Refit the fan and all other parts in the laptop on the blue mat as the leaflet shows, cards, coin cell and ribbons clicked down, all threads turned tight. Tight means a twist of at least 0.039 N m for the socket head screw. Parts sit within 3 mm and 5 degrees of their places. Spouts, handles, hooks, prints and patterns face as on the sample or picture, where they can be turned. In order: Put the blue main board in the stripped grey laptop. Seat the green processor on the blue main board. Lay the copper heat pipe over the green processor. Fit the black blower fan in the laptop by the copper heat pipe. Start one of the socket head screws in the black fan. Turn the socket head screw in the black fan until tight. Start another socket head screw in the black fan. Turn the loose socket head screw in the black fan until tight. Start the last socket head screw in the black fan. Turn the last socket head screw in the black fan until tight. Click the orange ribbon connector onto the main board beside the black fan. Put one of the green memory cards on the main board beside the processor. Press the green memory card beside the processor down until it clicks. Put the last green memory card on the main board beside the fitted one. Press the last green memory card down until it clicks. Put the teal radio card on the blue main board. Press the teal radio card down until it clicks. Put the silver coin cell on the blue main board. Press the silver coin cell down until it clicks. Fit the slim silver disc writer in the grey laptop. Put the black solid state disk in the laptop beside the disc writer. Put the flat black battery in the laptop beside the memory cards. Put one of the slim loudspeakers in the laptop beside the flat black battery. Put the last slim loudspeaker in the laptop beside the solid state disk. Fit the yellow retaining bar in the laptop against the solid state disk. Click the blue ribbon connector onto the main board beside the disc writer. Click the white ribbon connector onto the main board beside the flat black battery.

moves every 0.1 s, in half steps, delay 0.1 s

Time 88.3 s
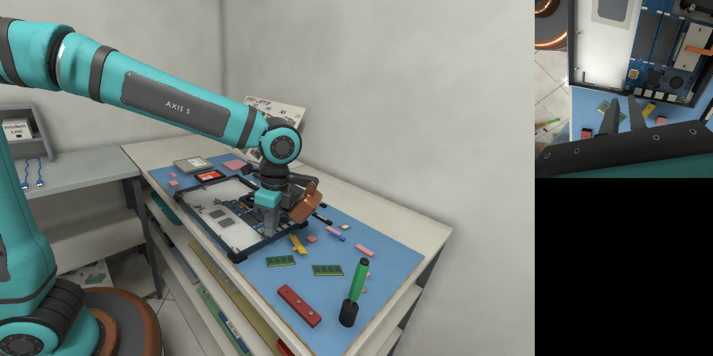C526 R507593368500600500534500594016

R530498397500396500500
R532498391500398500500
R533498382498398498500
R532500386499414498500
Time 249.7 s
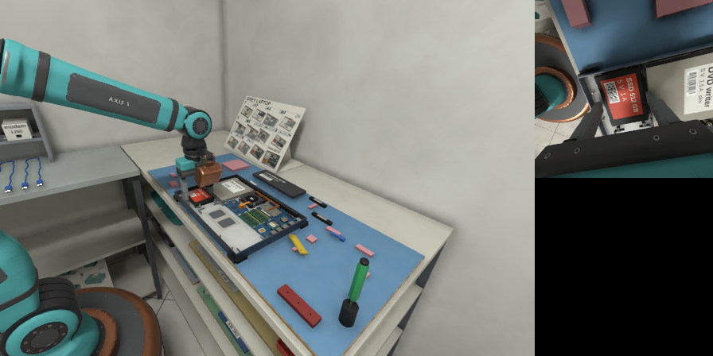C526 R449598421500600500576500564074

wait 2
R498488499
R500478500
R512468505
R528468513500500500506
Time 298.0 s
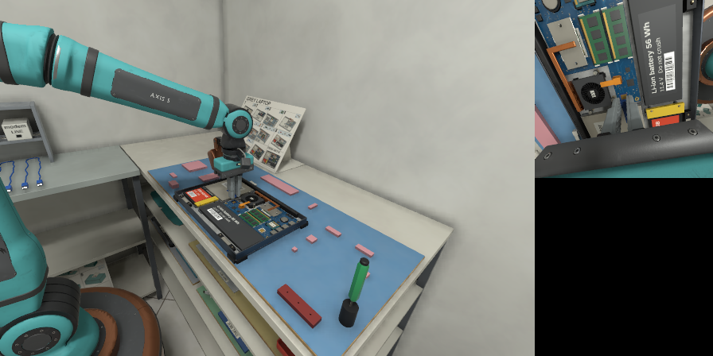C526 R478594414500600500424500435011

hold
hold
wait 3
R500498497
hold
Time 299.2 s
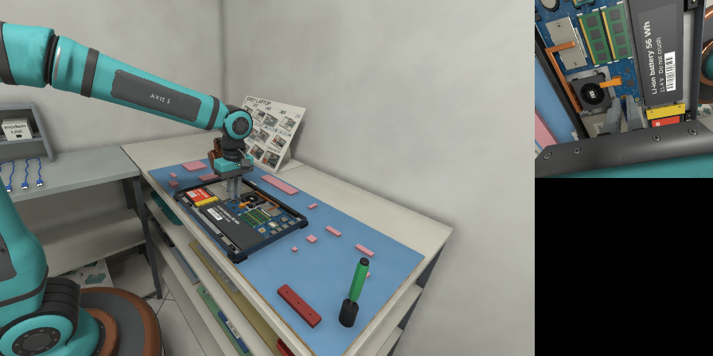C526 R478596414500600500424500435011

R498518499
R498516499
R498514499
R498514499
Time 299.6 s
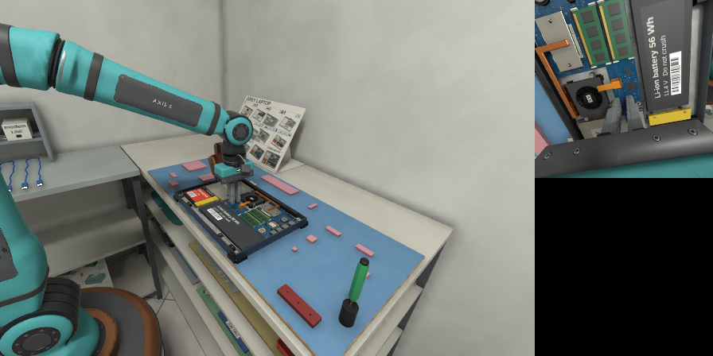C526 R478599414500600500424500435011

R498520499
R498524499
R498528499
hold
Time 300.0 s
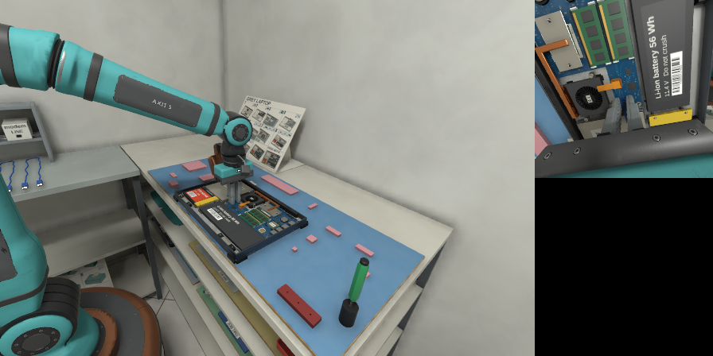C526 R478599414501600501424501435011

hold
hold
R498514499
R498504499497502500510
R498502499498502499503
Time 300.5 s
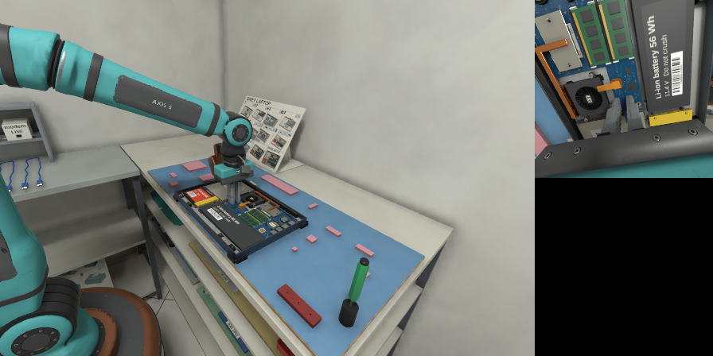C526 R478599414500600501424501435011

R500500500
R500488500
R500476500500502500500
R504468508500518500500
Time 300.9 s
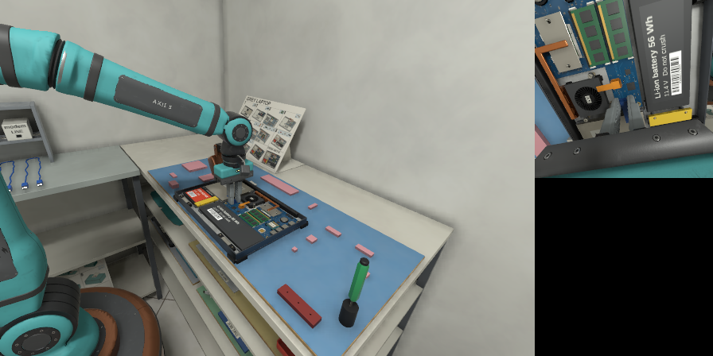C526 R478599414500600500423500436013

R507468519500542500507
R511480531500568500500
R515486539501588498500
R515492541501602498500
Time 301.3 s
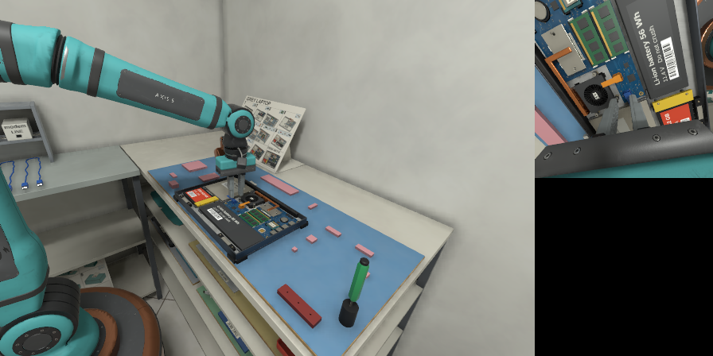C526 R480594417500600500410500455021

R514494540500608500500
R513496538500610500500
R511498536500610500500
R512498534500608500500
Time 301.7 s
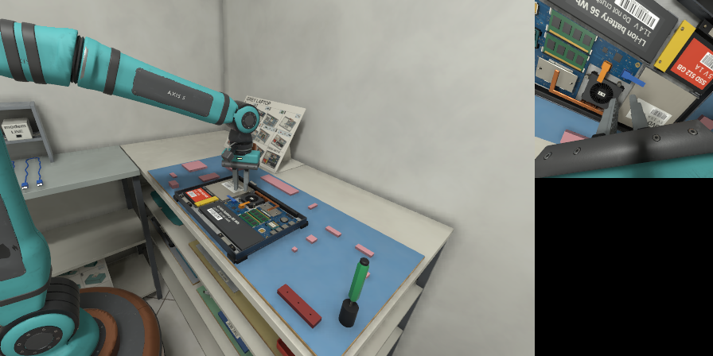C526 R483593425500600499405500530021

R512498534502608499500
R513498535502610499500
R513498534501610499500
R512498534500610500500
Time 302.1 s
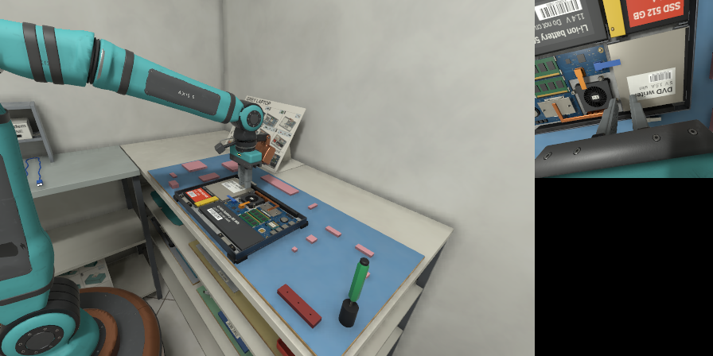C526 R486593432500600500448500585021

R512498535500608500500
R513498535500608500500
R512498537500610500500
R515500539500608500500
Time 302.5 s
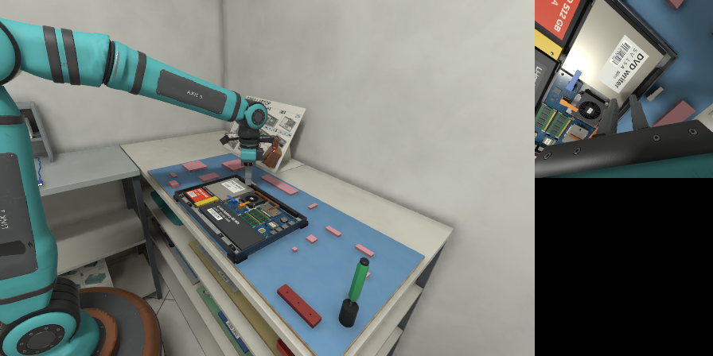C526 R488593439500600500516500599021

R515502544500604500500
R514504540500590500500
R512504535500574500500
R510508526500546500500
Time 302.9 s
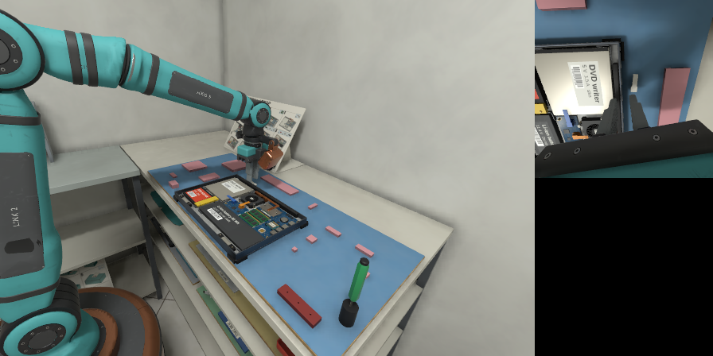C526 R491594446500600500568500574021

R507510519500524500500
R504508511
R502506504
hold
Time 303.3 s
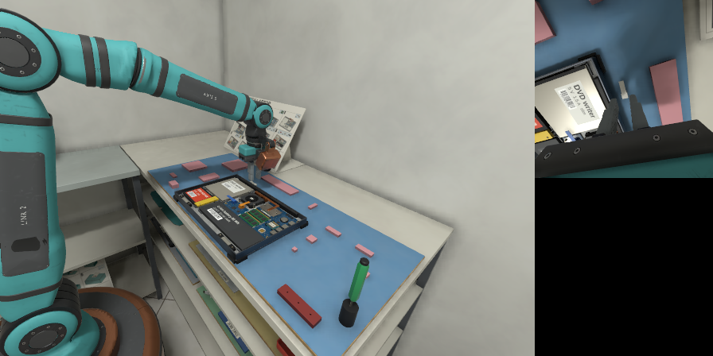C526 R493596450500600500582500557021

hold
hold
R500510497
R500522497
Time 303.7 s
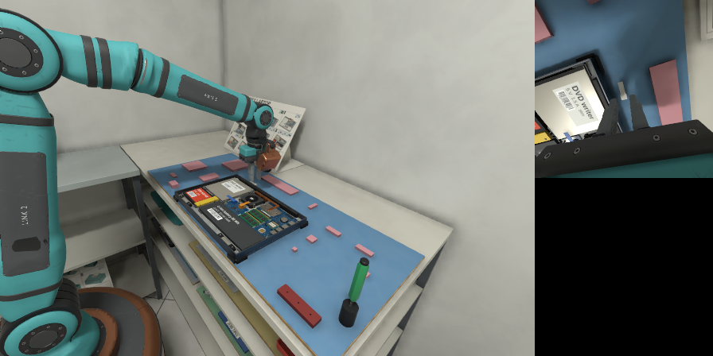C526 R493597450500600500582500557021

R500526497
R498522499
R498512499
R498506499
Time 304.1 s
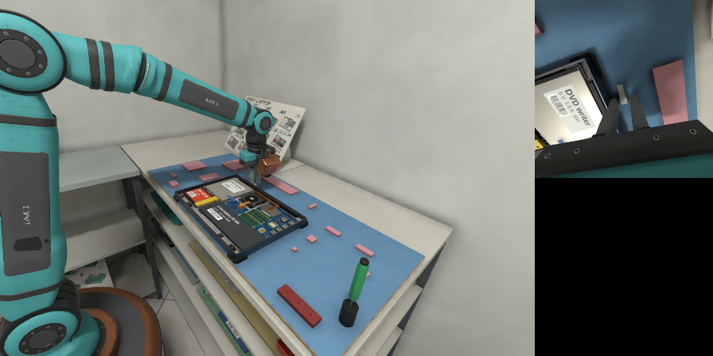C526 R493601450499600500582500557021

hold
R500500497501500498479
hold
hold
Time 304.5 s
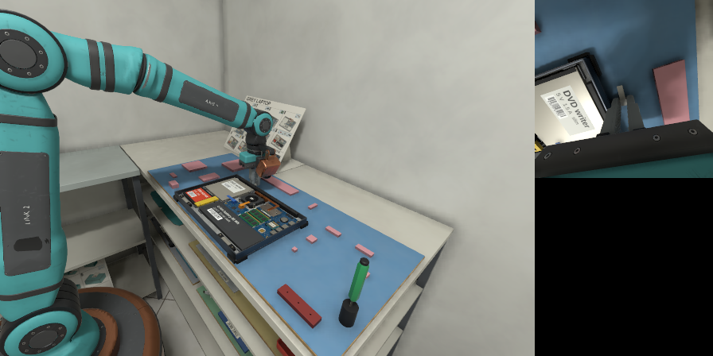C526 R493602450500600500582500557011

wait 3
R498490499
R498480499
R499466492500494500500
R502456480500482500500
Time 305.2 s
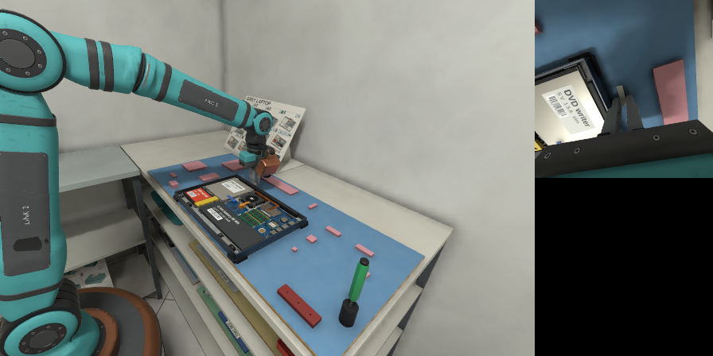C526 R493601450500600500582500557011

R504454446500462500500
R510462412500442500500
R513476383500422500500
R514488370500406500500
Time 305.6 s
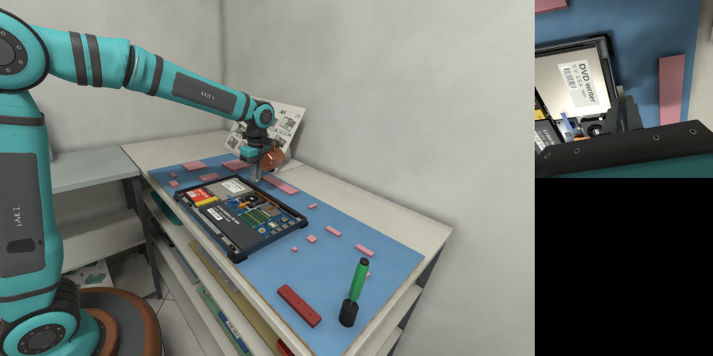C526 R494594442500600501568500574011

R513496369499398498500
R513498370499396498500
R513498371498398499500
R514498372498400498500
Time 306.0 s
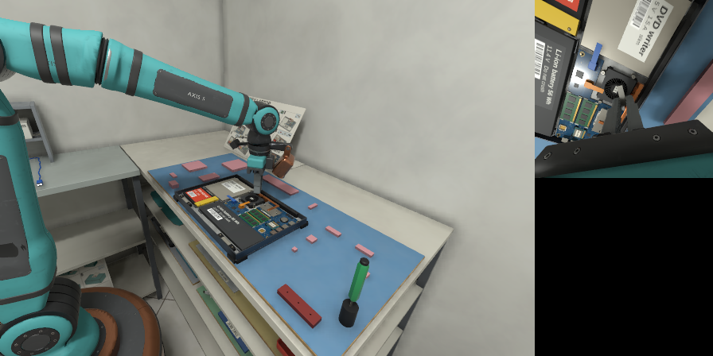C526 R497592415500600501503499600011

R513498373498406500500
R512498372498416500500
R511502388498436499500
R508504411498458499500
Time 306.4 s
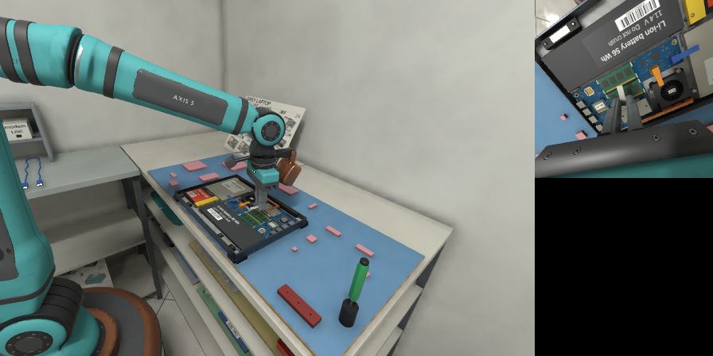C526 R500592391500600500447500585011

R505508443500478500500
R504508465
R501508483
hold
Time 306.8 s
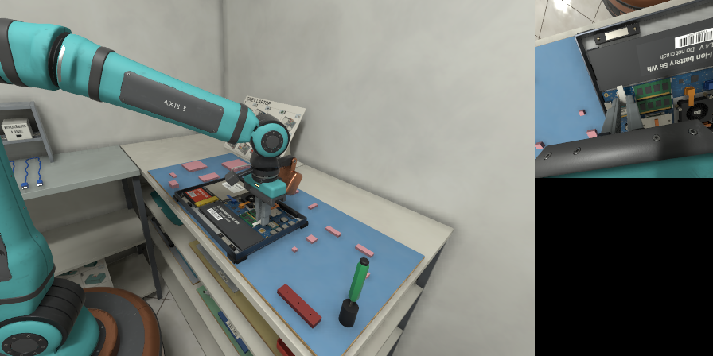C526 R501594381500600501436499577011

R498502499
hold
hold
hold
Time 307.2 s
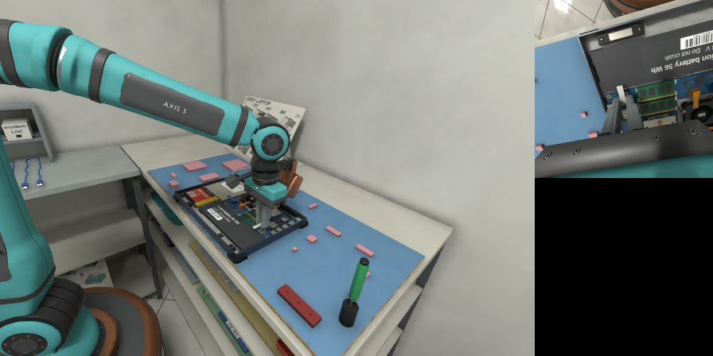C526 R501595380500600500436500577011

hold
hold
R497498500
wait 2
R497506500
R497514500498500499500
R497518500
R497516500
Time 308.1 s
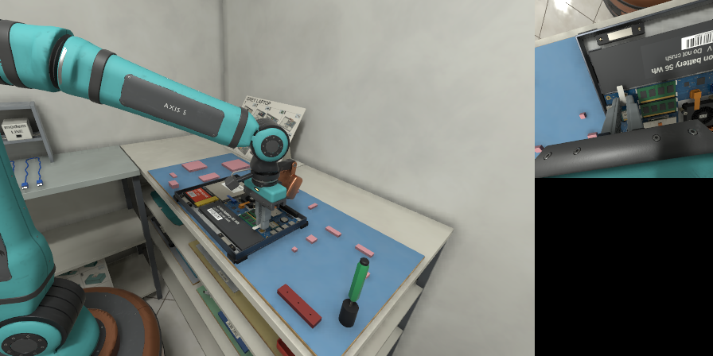C526 R501596380500600500436500577011

R497516500
R497514500
R497514500
R497518500
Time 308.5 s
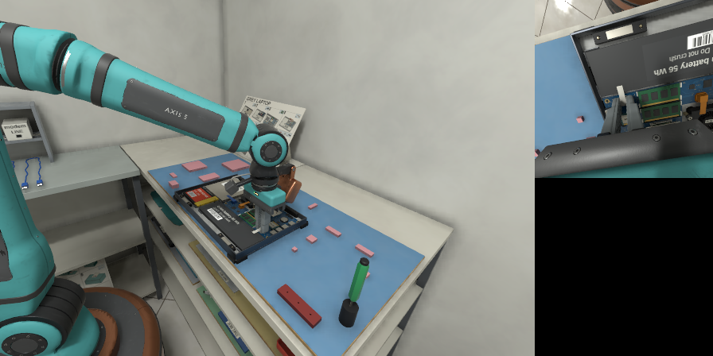C526 R501599380500600500436501577011

R497524500
R497528500
hold
hold
hold
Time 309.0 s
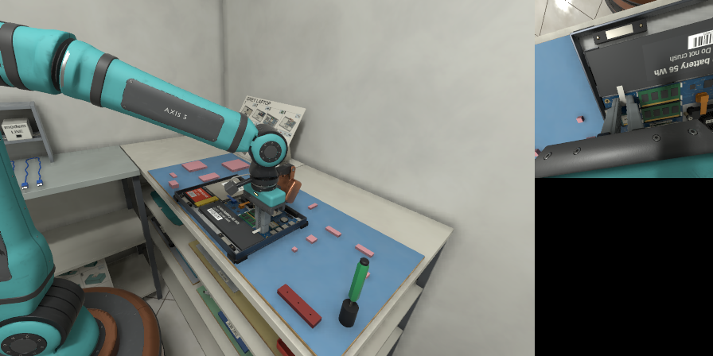C526 R501599380501600500436501577011

R497514500
R497504500500500503510
R497502500500500500505
R496496499500500500500
R496482499
